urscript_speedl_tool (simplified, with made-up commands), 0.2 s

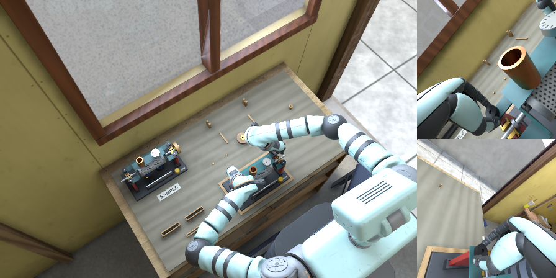R 249 1457 639, 0 100 1, 100 0 -4, 8, tips 13 24 104, 14 53 105, 5 37 60. L 67 1458 520, 0 100 0, 46 0 -89, 8, tips 13 -23 104, 13 -52 105, 5 -37 60. Base. Camera 1609, -2 90 44, 100 3 0

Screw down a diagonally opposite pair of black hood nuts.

right: speedl(in_tool([-0.001, -0.002, -0.002, 0.03, -0.03, 1.12]), a=5)
right: rq_move(255)
right: set_thumb([0.000, 0.000, 0.000])
right: set_index([-0.001, -0.002, -0.005])
right: set_middle([0.000, 0.001, -0.011])
left: speedl(in_tool([0.003, 0.000, 0.001, -0.01, 0.00, 1.13]), a=5)
left: rq_move(255)
left: set_thumb([-0.004, -0.005, -0.001])
left: set_index([0.000, 0.000, 0.000])
left: set_middle([0.000, -0.001, -0.012])
set_base([0.000, 0.000, 0.00])
